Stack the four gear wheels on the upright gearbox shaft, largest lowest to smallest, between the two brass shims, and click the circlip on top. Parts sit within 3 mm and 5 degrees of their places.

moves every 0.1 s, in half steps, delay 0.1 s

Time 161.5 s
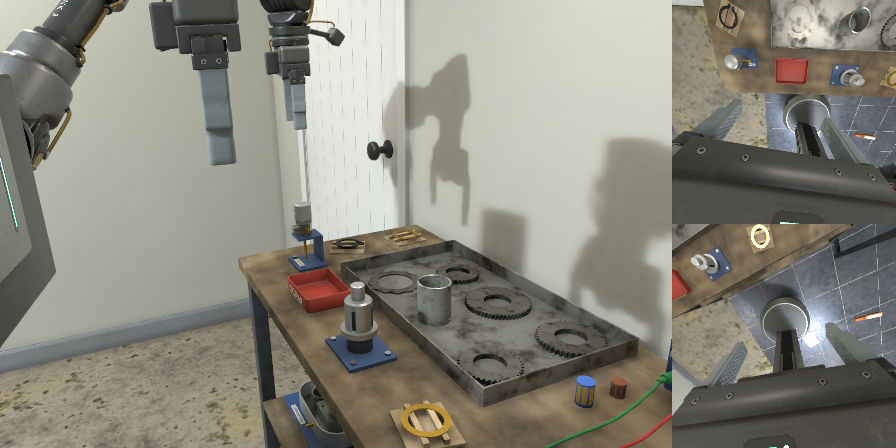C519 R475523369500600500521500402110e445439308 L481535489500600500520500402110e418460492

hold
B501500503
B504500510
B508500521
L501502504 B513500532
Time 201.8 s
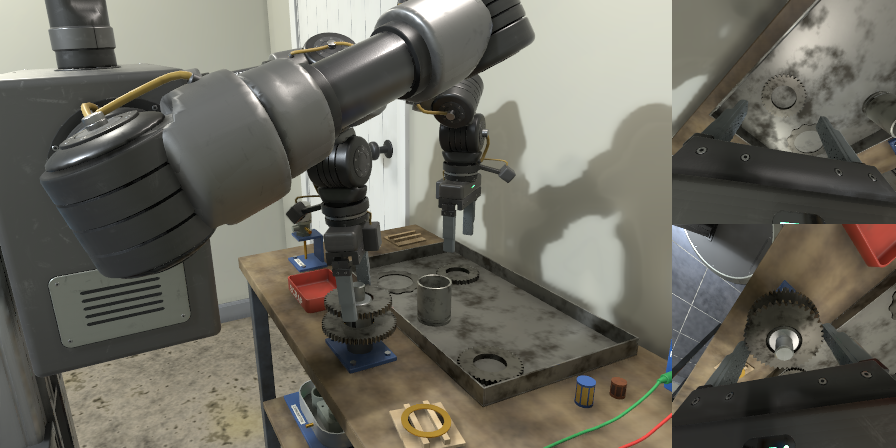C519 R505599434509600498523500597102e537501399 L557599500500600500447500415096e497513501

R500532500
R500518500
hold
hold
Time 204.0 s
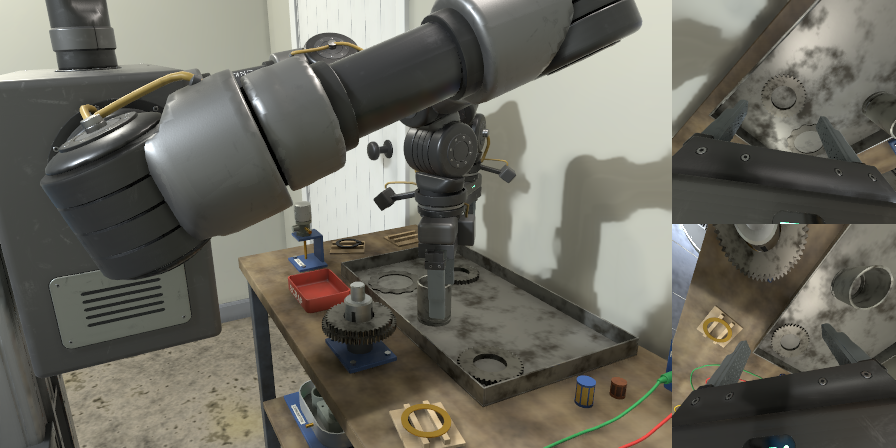C519 R541592422502600499531500595100e551498367 L557599500500600500447500415096e497513501

R561532480501504502500
R528536490
R508524498
hold
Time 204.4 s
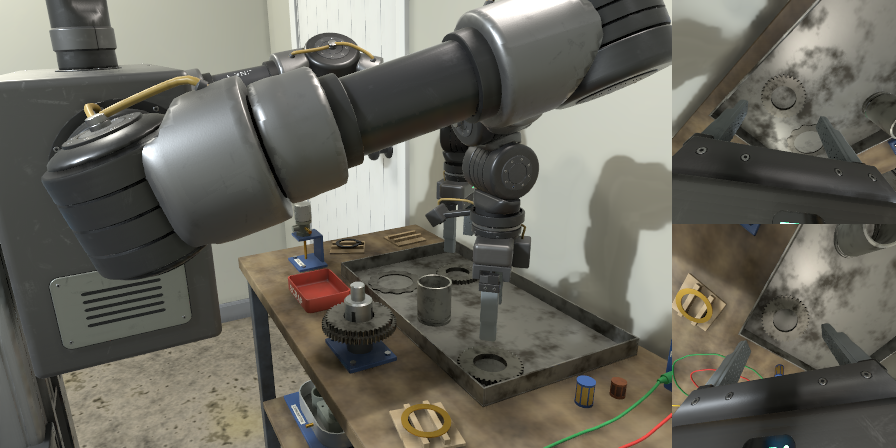C519 R552599418500600499533501594100e553503364 L558599500499600500447500415096e497513501

hold
hold
hold
hold
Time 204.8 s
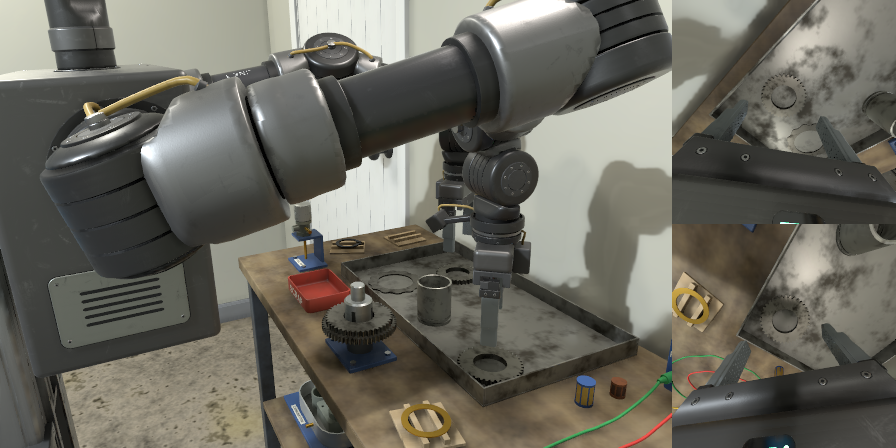C519 R552599419500600500533500594100e553503364 L557599500500600500447500415096e497513501

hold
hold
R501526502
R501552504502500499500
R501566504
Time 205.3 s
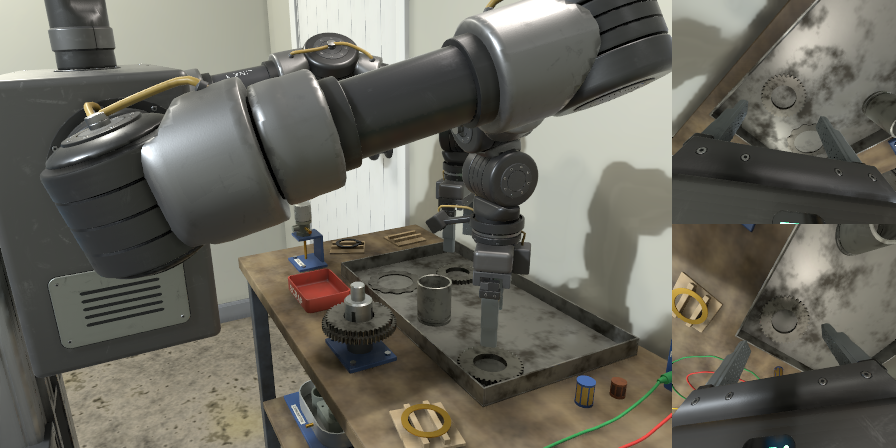C519 R552603419500600500533500594100e554507365 L557599500500600500447500415096e497513501

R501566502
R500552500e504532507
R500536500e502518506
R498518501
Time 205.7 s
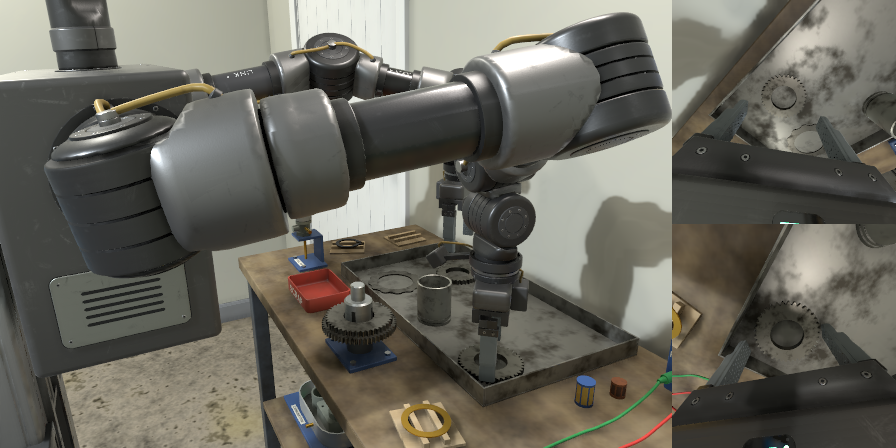C519 R553615420500600501533499594100e555514366 L557599500500600500447500415096e497513501

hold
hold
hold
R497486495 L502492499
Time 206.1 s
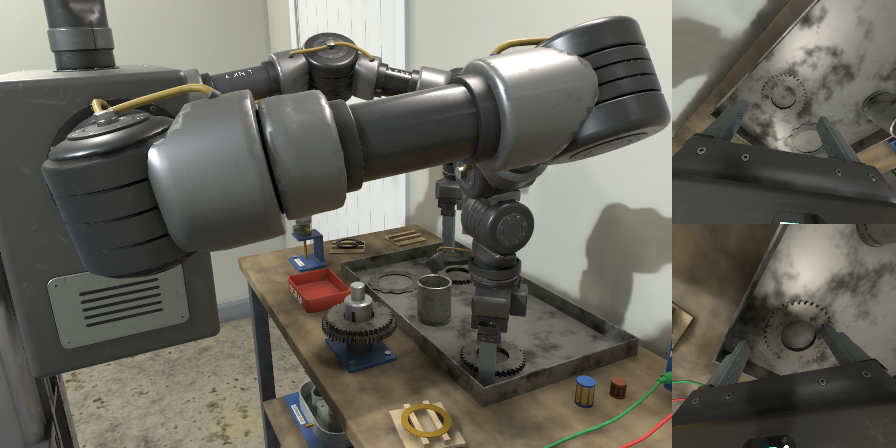C519 R553615420502600503534497594100e555515366 L557599500500600500447500415096e497513501

R499460498495498503504 L502484499
R508438516497500503500 L502496499
R512438528498504501500 L500512500501500498500
R509472527
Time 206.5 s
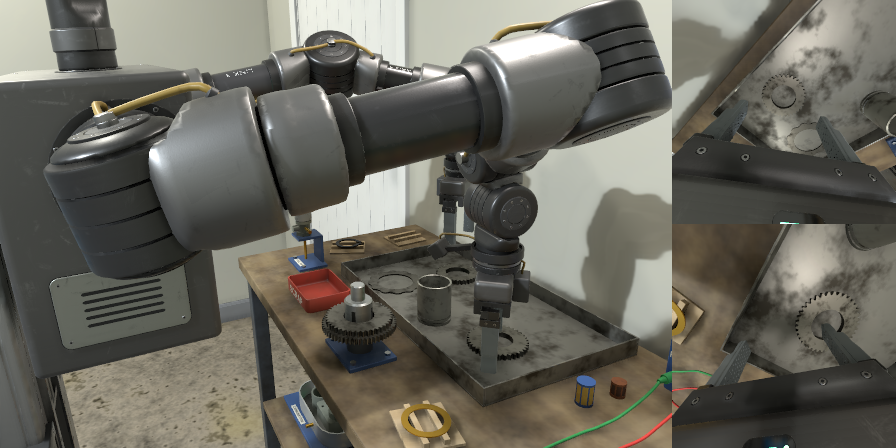C519 R554606422500600501534499594104e554508367 L558598500500600500447500415096e497513501

R507510517498502501500 L499506502
R504520507
hold
R499500498
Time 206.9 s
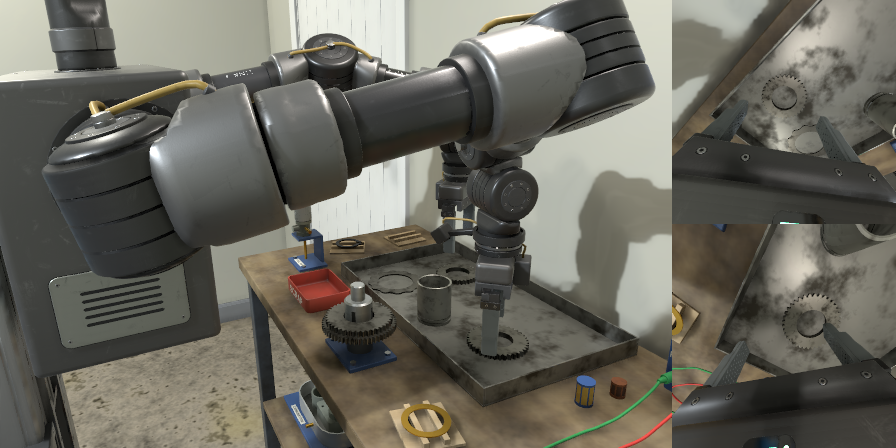C519 R555606425500600500535500594104e553509370 L558599500500600500447501415096e497513501

hold
hold
hold
hold
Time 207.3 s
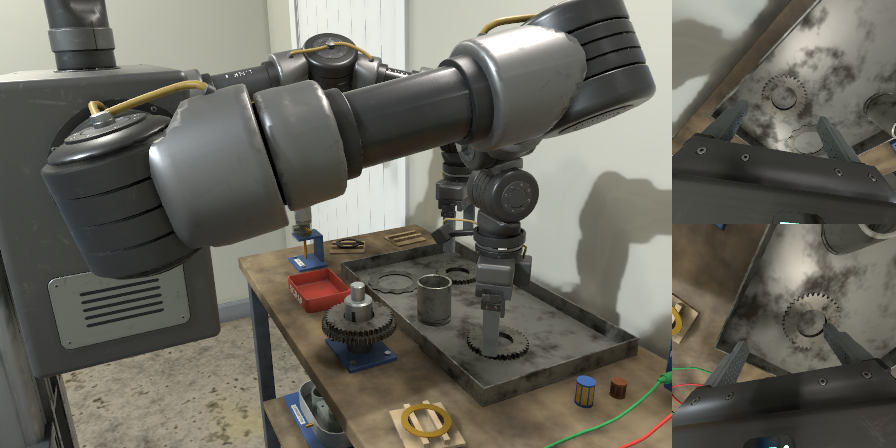C519 R555606425500600500535500594104e553509370 L557599500501600500447501415096e497513501

hold
hold
R506482513
R512464528
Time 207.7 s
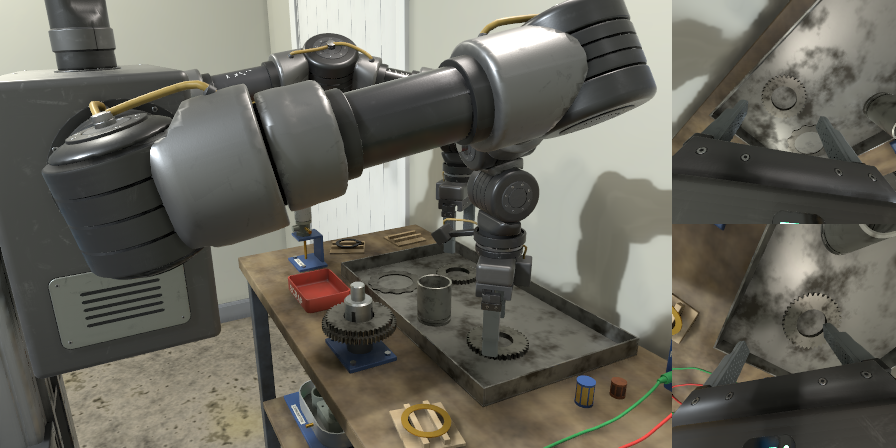C519 R555605426500600500535500594104e553509370 L558599500500600501447501415096e497513501

R517450541500498500500
R519450547
R516478535499498498500
R510508520
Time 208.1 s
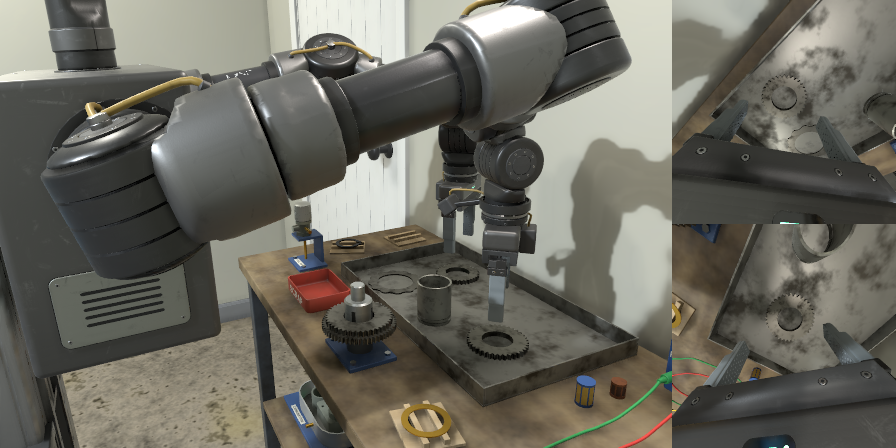C519 R559597434500600500534500594104e550504377 L557599501501600500447501415096e497513501

R504516507
hold
hold
hold
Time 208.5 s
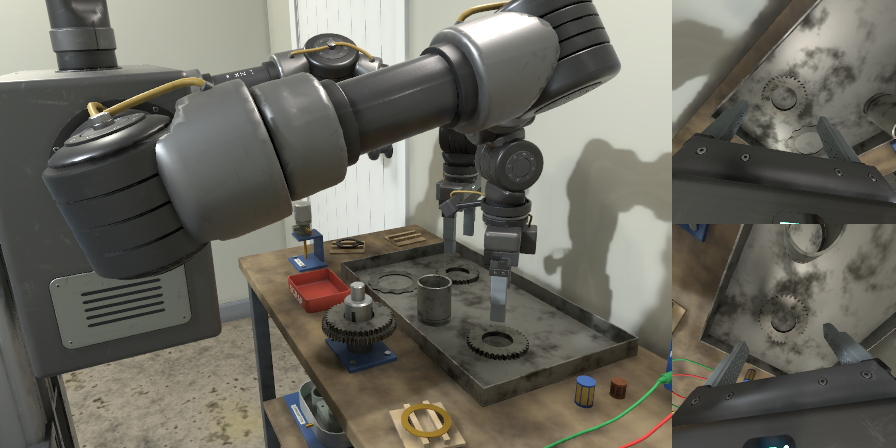C519 R560599435500600500534500594104e549506379 L558599500500600501447501415096e497513501

R498500501
hold
hold
hold
R500526500
